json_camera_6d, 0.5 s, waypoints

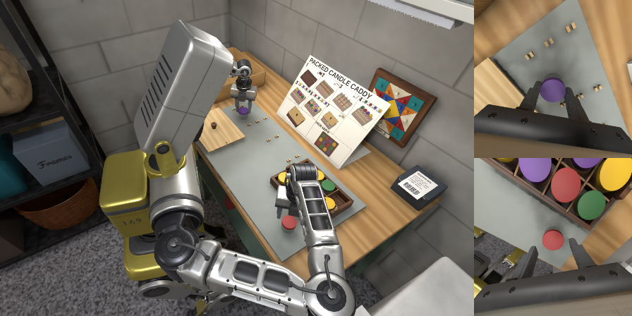R 169 183 820, 0 67 74, 97 17 -16, 62. L 30 -227 1230, 1 67 74, 97 17 -16, 46. Base. Camera 818, -1 -67 -74
{"right": {"position": [0.169, 0.183, 0.820], "rotation": [0.229, -0.723, 0.652, 0.973, 0.168, -0.156], "gripper": 0.062}, "left": {"position": [0.030, -0.227, 1.230], "rotation": [0.229, -0.725, 0.650, 0.973, 0.166, -0.159], "gripper": 0.046}, "base": [0.000, 0.000, 0.000]}

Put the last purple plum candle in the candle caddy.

{"right": {"position": [0.169, 0.183, 0.820], "rotation": [0.231, -0.723, 0.651, 0.973, 0.169, -0.157], "gripper": 0.062}, "left": {"position": [0.052, -0.248, 1.156], "rotation": [0.229, -0.725, 0.650, 0.973, 0.165, -0.159], "gripper": 0.036}, "base": [0.000, 0.000, 0.000]}
